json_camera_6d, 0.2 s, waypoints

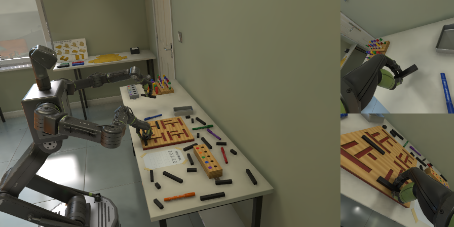R -150 143 1614, 8 90 43, 96 -19 22, 14, tips 16 32 124, 24 61 126, 6 60 126, -10 42 56, -22 42 51. L -156 -136 1982, 7 90 43, -53 40 -75, 10, tips 15 -33 124, 24 -57 125, 7 -58 125, -10 -43 56, -22 -42 51. Base. Camera 832, -7 -90 -42
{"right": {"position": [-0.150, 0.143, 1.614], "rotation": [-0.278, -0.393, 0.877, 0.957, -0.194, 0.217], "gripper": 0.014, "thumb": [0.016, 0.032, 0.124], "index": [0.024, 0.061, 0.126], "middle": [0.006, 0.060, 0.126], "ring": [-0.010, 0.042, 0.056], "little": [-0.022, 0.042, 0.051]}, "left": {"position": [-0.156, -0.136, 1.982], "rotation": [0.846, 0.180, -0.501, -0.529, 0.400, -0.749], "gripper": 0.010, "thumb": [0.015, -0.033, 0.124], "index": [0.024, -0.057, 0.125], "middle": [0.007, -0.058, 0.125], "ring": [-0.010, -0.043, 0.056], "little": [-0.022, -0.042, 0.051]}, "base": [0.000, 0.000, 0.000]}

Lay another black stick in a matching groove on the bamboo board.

{"right": {"position": [-0.150, 0.137, 1.609], "rotation": [-0.277, -0.392, 0.877, 0.957, -0.195, 0.215], "gripper": 0.023, "thumb": [0.016, 0.027, 0.124], "index": [0.024, 0.066, 0.126], "middle": [0.006, 0.066, 0.126], "ring": [-0.010, 0.042, 0.056], "little": [-0.021, 0.041, 0.051]}, "left": {"position": [-0.137, -0.108, 1.944], "rotation": [0.768, 0.238, -0.594, -0.635, 0.404, -0.658], "gripper": 0.000, "thumb": [0.017, -0.049, 0.119], "index": [0.022, -0.049, 0.122], "middle": [0.006, -0.050, 0.122], "ring": [-0.011, -0.043, 0.055], "little": [-0.021, -0.041, 0.051]}, "base": [0.000, 0.000, 0.000]}
